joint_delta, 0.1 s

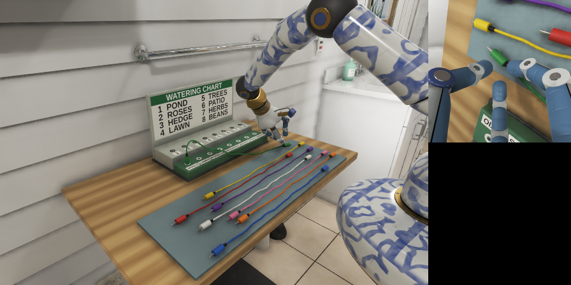R joints -22 48 -19 89 -26 58 -58, 554 -65 55, -8 -61 -79, 9 79 -61, 20, tips 0 -18 147, 15 9 146, -15 9 147. Torso joints 515. Base. Camera -53 631 446, 76 -50 -42, -56 -83 -1

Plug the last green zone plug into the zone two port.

R519512495518491461500501t500500500i500500500m500500500 B500500500
